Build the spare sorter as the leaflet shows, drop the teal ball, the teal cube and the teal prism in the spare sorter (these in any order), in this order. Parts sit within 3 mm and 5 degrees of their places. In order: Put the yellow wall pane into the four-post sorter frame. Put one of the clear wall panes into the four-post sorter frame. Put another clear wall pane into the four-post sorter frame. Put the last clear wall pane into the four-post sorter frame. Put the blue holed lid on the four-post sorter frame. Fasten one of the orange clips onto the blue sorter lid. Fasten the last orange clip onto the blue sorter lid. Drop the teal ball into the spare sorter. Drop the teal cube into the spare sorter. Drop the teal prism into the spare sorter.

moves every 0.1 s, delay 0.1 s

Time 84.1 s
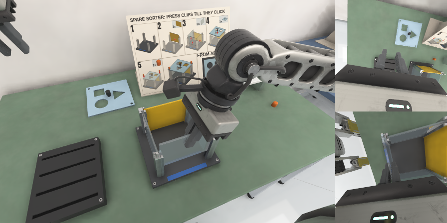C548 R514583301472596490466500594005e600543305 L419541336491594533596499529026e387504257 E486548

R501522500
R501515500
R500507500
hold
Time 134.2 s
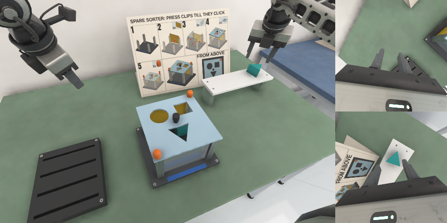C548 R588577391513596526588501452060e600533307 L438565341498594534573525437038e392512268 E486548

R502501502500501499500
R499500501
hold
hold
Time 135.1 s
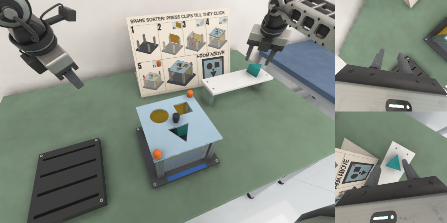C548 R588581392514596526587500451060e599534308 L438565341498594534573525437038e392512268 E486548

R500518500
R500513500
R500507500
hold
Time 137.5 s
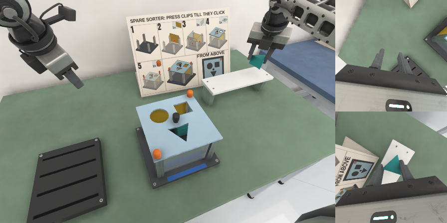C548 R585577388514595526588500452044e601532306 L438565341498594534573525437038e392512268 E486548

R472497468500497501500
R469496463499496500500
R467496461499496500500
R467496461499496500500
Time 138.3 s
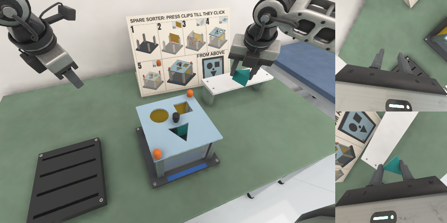C548 R560574358510595528593501463044e610533299 L438565341498594534573525437038e392512268 E486548

R466496462499496500500
R466496462500496500500
R466496462500496500500
R466497461499495500500e484498515
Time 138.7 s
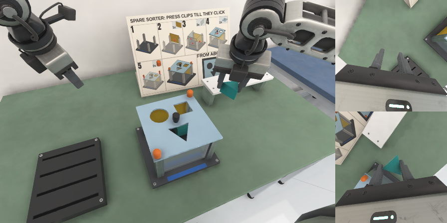C548 R543572339509595529595500470044e606533302 L438565341498594534573525437038e392512268 E486548

R467497461499495500500
R467497461499496500500e478495519
R466497463499496501500e471484521
R463497466500495500500e465477523
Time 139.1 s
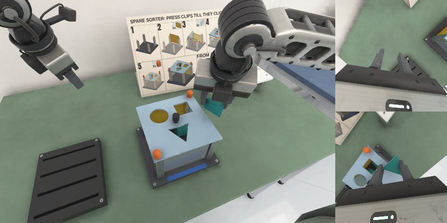C548 R528571322506595529597501476044e596529311 L438565341498594534573525437038e392512268 E486548

R461497471500495500500e457475522
R461499480499496501500e459477518
R466502488499497500500e462484513
R476505495
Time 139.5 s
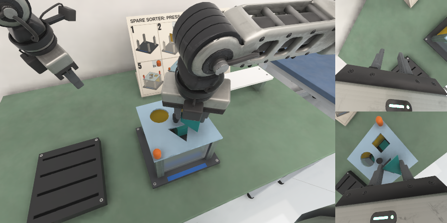C548 R514571313505595529598500482044e582522317 L438565341498594534573525437038e392512268 E486548

R488509498500499501500
R495506500500499501500
R499502500
hold
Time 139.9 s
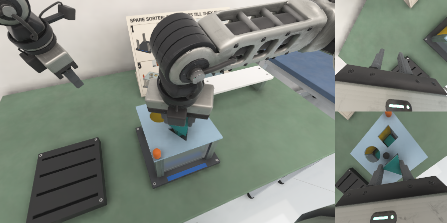C548 R508573312504596529599501484044e574521320 L438565341498594534573525437038e392512268 E486548

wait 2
R500503500
R501507500499500500500
R501510499
R500510500
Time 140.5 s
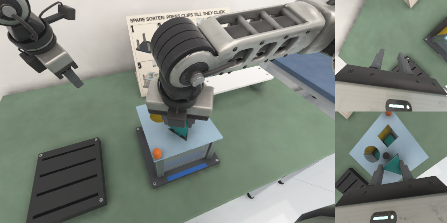C548 R509574312504596529599500484044e574522320 L438565341498594534573525437038e392512268 E486548

R500510500
R500509500
R500505500
hold
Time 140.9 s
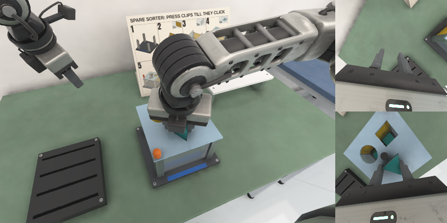C548 R509579312504596528599500484044e574524320 L438565341498594534573525437038e392512268 E486548

hold
R500500500500500500514
R500500500500500500512
hold
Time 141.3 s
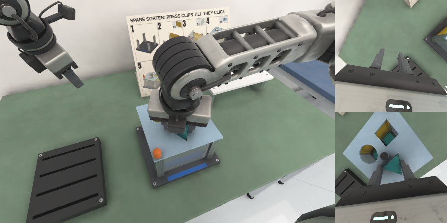C548 R509579312504596528599501484056e574525320 L438565341498594534573525437038e392512268 E486548

hold
hold
hold
hold
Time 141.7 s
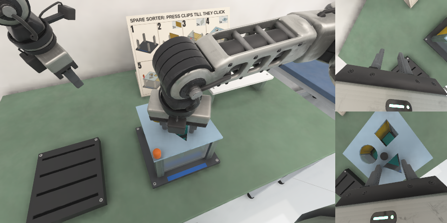C548 R509579311504596528599500484056e574525320 L438565341498594534573525437038e392512268 E486548

hold
R500490500
R501479501
R504475506501499500500
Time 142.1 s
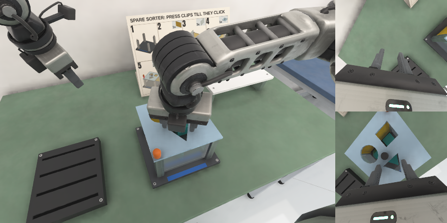C548 R509576311504596529599501484056e574524320 L438565341498594534573525437038e392512268 E486548

R509476513501498501500
R517480523501498501500
R525485530501498502500
R530490535502497502500
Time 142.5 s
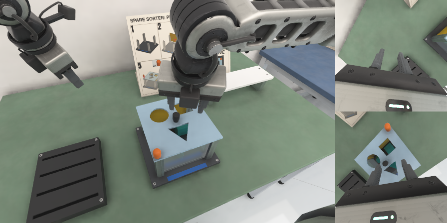C548 R514566319502595530599502486056e582519317 L438565341498594534573525437038e392512268 E486548

R533493537502497501500e538501479
R533495537502497501500
R533496537502497502500
R532497536501498502500
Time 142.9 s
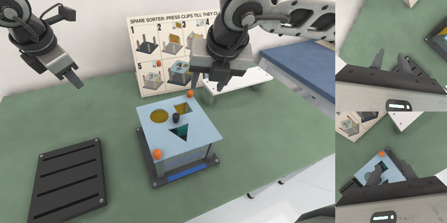C548 R529564335498595532599505491056e599521308 L438565341498594534573525437038e392512268 E486548

R529497533501498501500
R521501524502498501500
R513505515
R506504507
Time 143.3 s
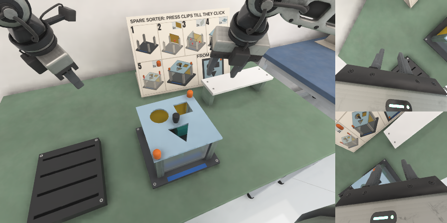C548 R540564348495594534600507494056e608524300 L438565341498594534573525437038e392512268 E486548

hold
hold
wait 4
R500500499
hold
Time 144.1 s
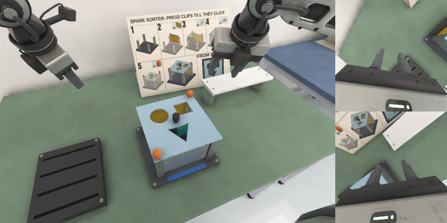C548 R541565349495594534600507494056e608524300 L438565341498594534573525437038e392512268 E486548

hold
hold
hold
hold
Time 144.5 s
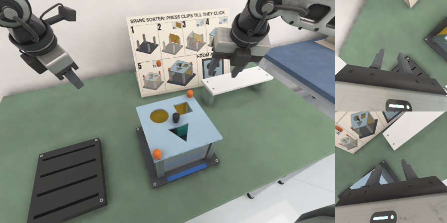C548 R541565349495594534600507494056e608524300 L438565341498594534573525437038e392512268 E486548

hold
hold
hold
hold
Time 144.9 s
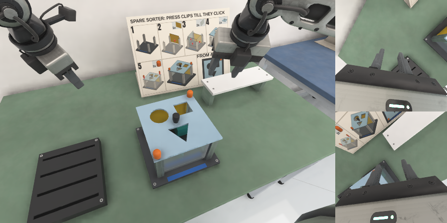C548 R541565349495594534600507494056e608524300 L438565341498594534573525437038e392512268 E486548

done
